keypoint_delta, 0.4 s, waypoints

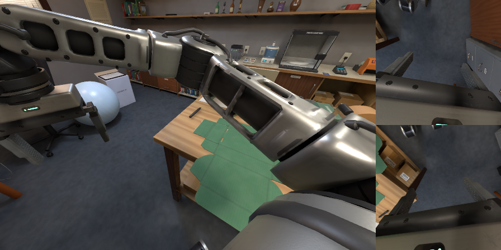R -247 206 181, 0 100 0, -85 0 -52, 110. L -476 233 -95, 0 100 0, -85 0 -52, 110. Base. Head -31 39. Camera 453, 0 63 78, 100 0 0

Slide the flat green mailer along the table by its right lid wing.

R500500499499499500499499500 L501500499499500501499500501 B543500503
